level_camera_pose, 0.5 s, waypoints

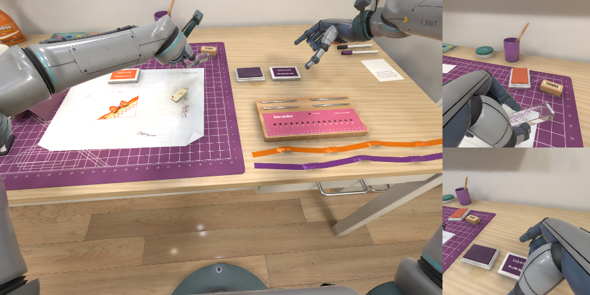R 232 326 573, -64 77 -5, -8 -1 100, 65, tips 15 -10 122, 15 104 118, 6 36 87, -9 31 79, -18 32 70. L -89 368 606, 46 79 39, 64 1 -77, 4, tips 16 -29 122, 15 -64 122, 7 -32 70, -8 -29 64, -17 -31 57. Camera 1192, 0 81 59, 100 0 0
R558581393436577495492499600065t500500500i500500500m500500500r500500500l500500500 L478592401546579539564501423004t500500500i500500500m500500500r500500500l500500500

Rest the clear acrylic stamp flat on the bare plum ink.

R558581393436577495491499600065m500500499r500500499 L487593401557579520533500406000t501484495i502515497m500500499r500500499l500500501
